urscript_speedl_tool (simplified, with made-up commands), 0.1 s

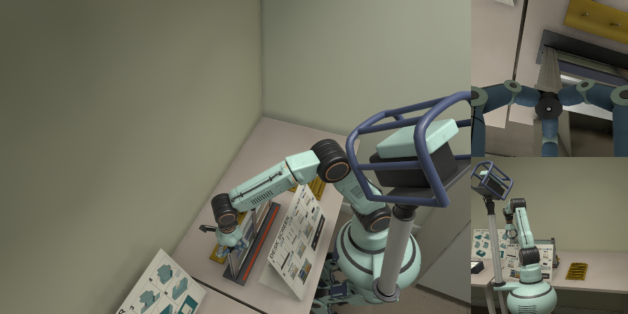R -94 1019 523, 0 100 0, 65 0 76, 22, tips 0 -19 131, 17 8 132, -16 10 132. Base. Camera 1266, -6 72 69, 100 8 0

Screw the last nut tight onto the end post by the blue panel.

speedl(in_tool([-0.004, 0.001, 0.000, 0.01, 0.00, 1.03]), a=5)
rq_move(242)
set_thumb([0.000, 0.000, 0.000])
set_index([0.000, 0.000, 0.000])
set_middle([0.000, 0.000, 0.000])
set_base([0.000, 0.000, 0.00])
